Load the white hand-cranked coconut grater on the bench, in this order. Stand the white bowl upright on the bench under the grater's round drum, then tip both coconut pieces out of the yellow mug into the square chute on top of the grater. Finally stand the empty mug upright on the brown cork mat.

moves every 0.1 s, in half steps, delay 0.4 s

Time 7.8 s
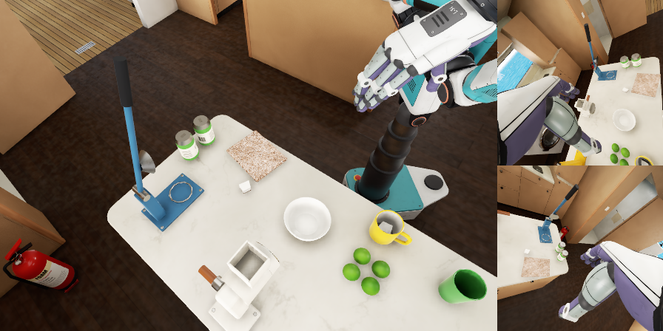C556 R534594441500600500400500492093t515490622i521603619m504605623r487605619l472601598e586588509 L550586336500600500600500508093t515510622i521397619m504395623r487394619l472399598e624597357

hold
R501494501e494500500 L501492501
R503478500e484492499 L504478501e500484497
R504462501e481480497 L503462503e501468496
R503450500e484470494 L503452500e496458502
R501446501e491468489 L503446500e489452509
R500450500e492466490 L500450500e489454509
R497458500e493468493 L497456500e494458503
R497468500e490470502 L497466500e505466491
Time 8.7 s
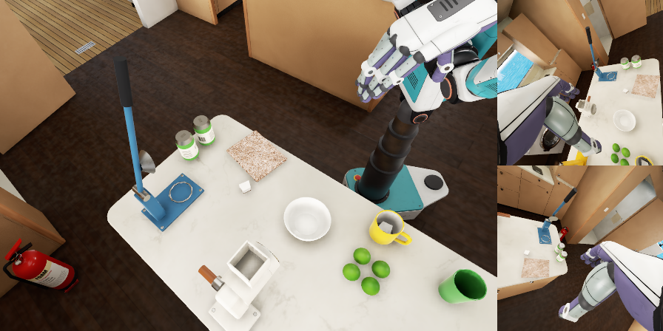C556 R535588441500600500400500492093t515490622i521603619m504605623r487605619l472601598e584586508 L550580336500600500600500508093t515510622i521397619m504395623r487394619l472399598e623593357

R500484500e488482505 L499482499e509480487
hold
L500500500
hold
hold
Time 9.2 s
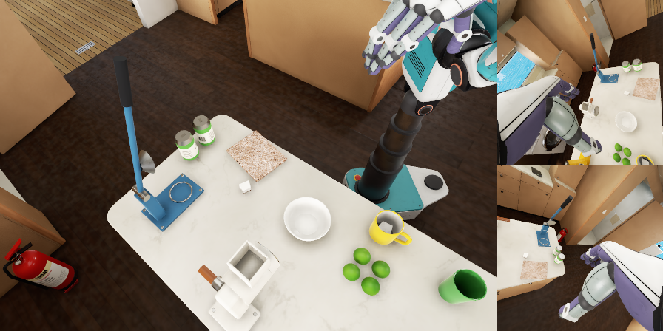C556 R534576441500600500400500492093t515490622i521603619m504605623r487605619l472601598e581577506 L550568336500600500600500508093t515510622i521397619m504395623r487394619l472399598e622581358

L501512501t500499500i500501500m500501500r500501500
L500528503500500503500t500496500i500504501m500504500r500504500l500503502
L500550503500500506500t500493500i500506502m500507500r500507500l500505503
L502568504499498507500t500490500i500508503m500510500r500509500l500507504
L503588508499498510500t500490500i500507502m500511500r500510500l501508504
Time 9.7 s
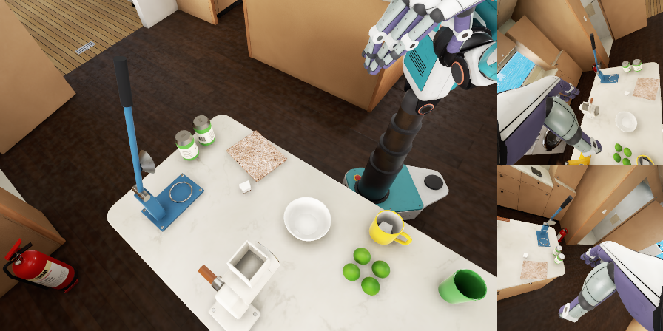C556 R534576441500600500400500492093t515490622i521603619m504605623r487605619l472601598e580576507 L550569336500600500600500508093t515510622i521397619m504395623r487395619l472399598e623581356

L501600511499500510500t500489500i500507502m500511500r500511500l501508503
R500498500 L499606513499500510500t500489500i500508501m500511500r500511500l501509503
L499608513499500510500t500491500i500510501m500510500r500511500l500509503
L499608513501500511500t500493500i500510500m500510500r500511500l500507502
L501606511499500510500t500495500i500510500m500511500r500511500l500507502
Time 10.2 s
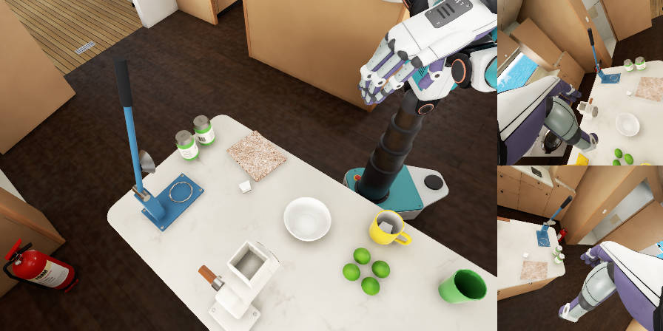C556 R534576441500600500400500492093t515490622i521603619m504605623r487605619l472601598e580576507 L550587337494600499599507509076t515498622i521406622m504408623r488407620l472408603e634593343

L501606511499500510500t500495500i500511500m500505500r500505500l500508501
L498606511499500510500t500494500i500506500m500505500r500505500l500503501
L498606511499500510500t500493500i500505500m500503500l500504501
L501608511499498510500t500500499m500502500e494632500
L501608511499498510500t501488497i500510499m500506499l500503500e501630511
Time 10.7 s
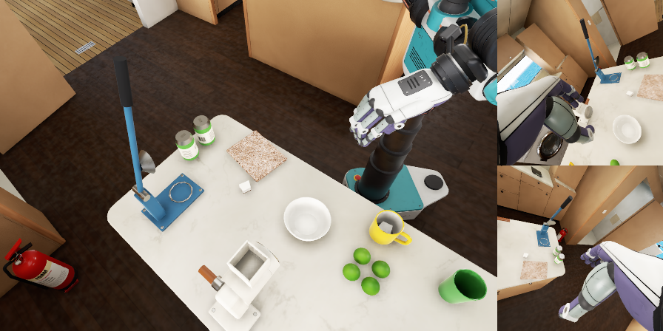C556 R534576441500600500400500492093t515490622i521603619m504605623r487605619l472601598e580576507 L549619341482598498598518510045t515484622i521424623m504425623r488425620l472422607e643628328

L499608510499500510500t500498500i500501500m500501500e511624521
L499606510499500510500t500497500i500501500m500501500e516620530
L501606511499498510500t499502501i500496500m500498500
L499606513499500510500
L499608510499500510500i500498500l500501500
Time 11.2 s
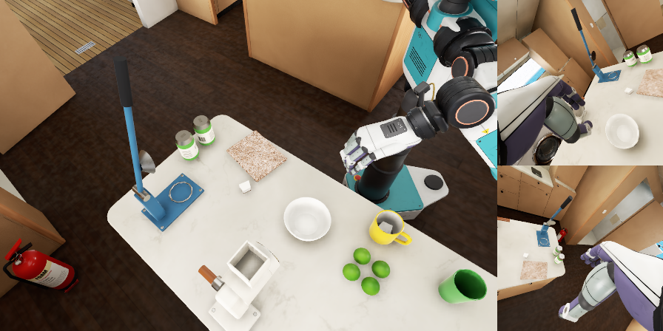C556 R534576441500600500400500492093t515490622i521603619m504605623r487605619l472601598e580576507 L548649343472596497595528510027t516474621i521433623m504431623r488428620l472427608e643664329

L499608510499498510500
L499608510499498510500
L501606511499500510500l501501500
L501604511499500510500
L499594510498498509500
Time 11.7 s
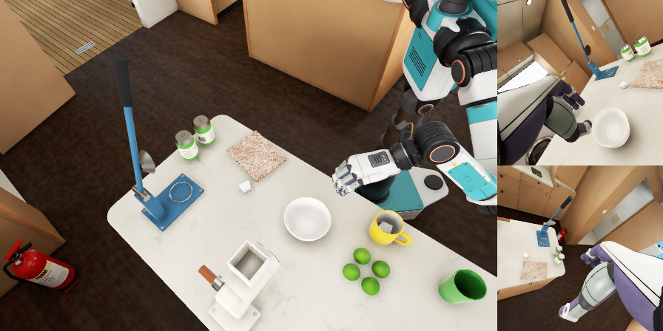C556 R534576441500600500400500492093t515490622i521603619m504605623r487605619l472601598e580576506 L547679346463593496592537511032t515476622i521429623m504429623r488428620l472427607e651694343

L499580507499498507500
L500556506500500506500
L500536503499500504500
L500516503
hold
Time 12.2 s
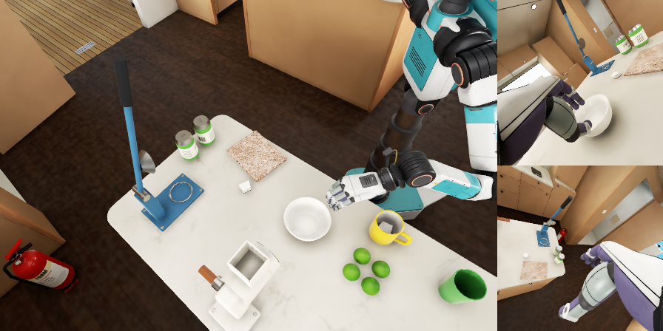C556 R534576441500600500400500492093t515490622i521603619m504605623r487605619l472601598e580576506 L546705349455589494588545512032t515476622i521429623m504429623r488428620l473428607e662710361

L500500500
hold
hold
hold
hold
L497504500t500499500m500501500r500501500l499499500
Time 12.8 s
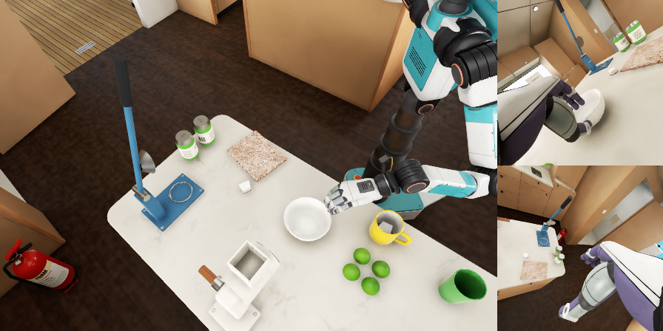C556 R534576441500600500400500492093t515490622i521603619m504605623r487605619l472601598e580576507 L546710349453588494587547511032t515476622i521429623m504429623r488428620l473428607e664711364

L496510499t500497500m500501500
L491518498t501492499i500502500m500501500
L487526499t500500501i500501500
L483532498t500502500l501501500
L481536497t499500500m500501500r500503500l500505500
L483534498t500495500i500503500m500504500r500506500l500507500
L486530498t500496500r500506500l500506500
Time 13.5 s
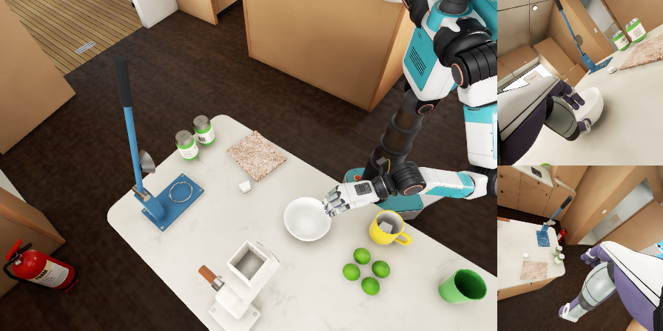C556 R534576441500600500400500492093t515490622i521603619m504605623r487605619l472601598e580576507 L545713349453588494588547511027t516471621i521430623m504430623r488429620l472427607e664712365

L490520496t500496500i500503500m500504500r500505500
L494512500i500503500m500504500
L497504500i500503500
Li500504500
Lt500497499i500501500
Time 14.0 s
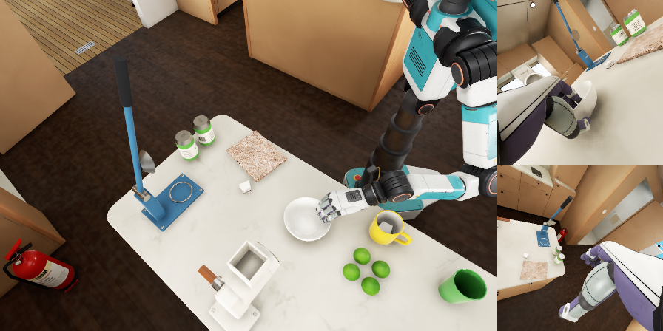C556 R534576441500600500400500492093t515490622i521603619m504605623r487605619l472601598e580576507 L540723348453588494588547511021t515469622i521433623m504434623r488436620l472435607e661714367

Lt501492497i500503499m500502499r500504500l500504500
Lt500498500m500502500l500501500
Lt500498501i500504499m500504500r500506500l500503500
Li500500501m500503501r500506500l500503500
Lt500498501m500504501r500506500
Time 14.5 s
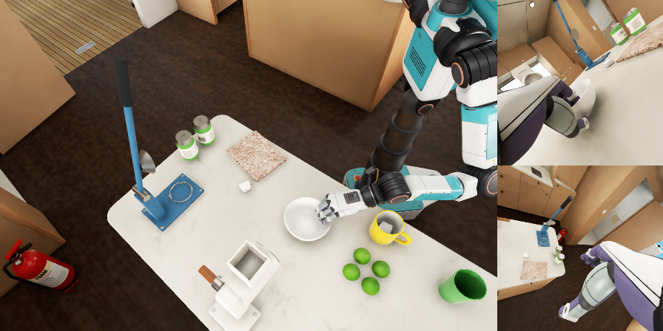C556 R534576441500600500400500492093t515490622i521603619m504605623r487605619l472601598e580576507 L539723348453588494587547511013t515465621i521437623m504438622r488438620l472436607e660714367

Lt500496500i500501500m500504500r500505500l500503500
Lt500496500i500503499m500505500l500503500
Lt499495500i500504499m500506500l500503500
Lt499501500i500499500l500503500
Lt500495497m500500499r500499499
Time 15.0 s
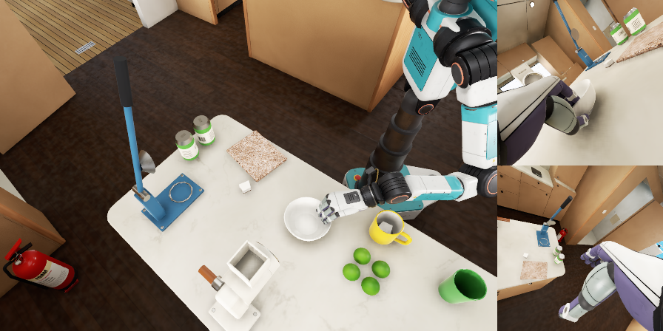C556 R534576441500600500400500492093t515490622i521603619m504605623r487605619l472601598e580576507 L539723348453588494587547511006t516462622i521439623m504443623r488447620l472441608e660714367

Lt501489495i500502500m500500498
Lt502485494i499506499m500502498l501501500
Lt501487495m500503498r500501500
L499492499i500508498m500505498l500502500
L497484497t501487495l500501500
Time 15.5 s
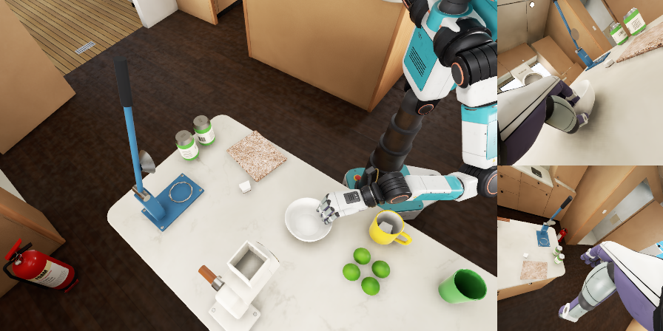C556 R534576441500600500400500492093t515490622i521603619m504605623r487605619l472601598e580576507 L539723348453588494588547511002t516459621i521439622m504446623r488447619l472444607e660714367

L496474496500500500500r500502499
L497472494l500501500
L497474494t500488495i499506498l499501500
L497478497t500487494i499507498
hold
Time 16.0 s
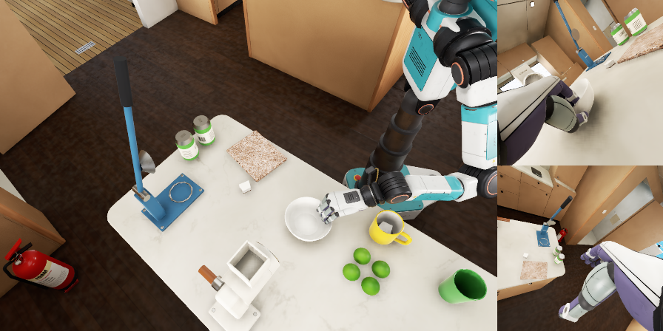C556 R534576441500600500400500492093t515490622i521603619m504605623r487605619l472601598e580576507 L539721347454588494588547512000t516458621i521440622m504447622r487448619l472445607e659714365

L500496500
hold
hold
L493498496500496500500
L484498491500490500500
